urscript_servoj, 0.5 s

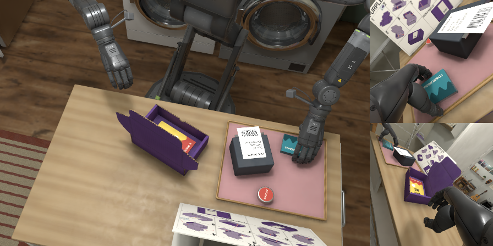R joints 36 44 -42 123 60 -59 0, 410 -79 961, 14 22 -97, 53 81 26, 30, tips 15 24 124, 21 69 125, 4 69 125, -12 70 122, -28 72 109. L joints 32 104 -80 111 22 -15 77, 289 536 844, -1 3 -100, -99 -17 0, 88, tips 12 5 124, 21 -98 126, 4 -98 125, -13 -99 121, -28 -99 105. Torso joints 333. Base. Camera 985 389 1988, -45 -18 -87, -46 89 5
servoj([0.6325, 0.7730, -0.7318, 2.1432, 1.0502, -1.0278, -0.0021]) # right
rq_move(176) # right
set_thumb([0.015, 0.024, 0.124]) # right
set_index([0.021, 0.069, 0.125]) # right
set_middle([0.004, 0.069, 0.125]) # right
set_ring([-0.012, 0.070, 0.122]) # right
set_little([-0.028, 0.072, 0.109]) # right
servoj([0.5658, 1.8131, -1.3914, 1.9366, 0.3801, -0.2683, 1.3483]) # left
rq_move(20) # left
set_thumb([0.012, 0.005, 0.124]) # left
set_index([0.021, -0.098, 0.126]) # left
set_middle([0.004, -0.098, 0.125]) # left
set_ring([-0.013, -0.099, 0.121]) # left
set_little([-0.028, -0.099, 0.105]) # left
set_torso([0.333])
set_base([0.000, 0.000, 0.0000])

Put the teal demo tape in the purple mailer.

servoj([0.6356, 0.7707, -0.7323, 2.1437, 1.0489, -1.0312, 0.0002]) # right
set_thumb([0.015, 0.025, 0.124]) # right
servoj([0.6456, 1.8011, -1.4804, 1.9280, 0.2768, -0.2664, 1.4302]) # left
rq_move(86) # left
set_thumb([0.015, -0.004, 0.125]) # left
set_index([0.021, -0.090, 0.126]) # left
set_middle([0.004, -0.089, 0.125]) # left
set_ring([-0.013, -0.089, 0.121]) # left
set_little([-0.027, -0.091, 0.109]) # left
set_base([0.000, 0.000, 0.0001])
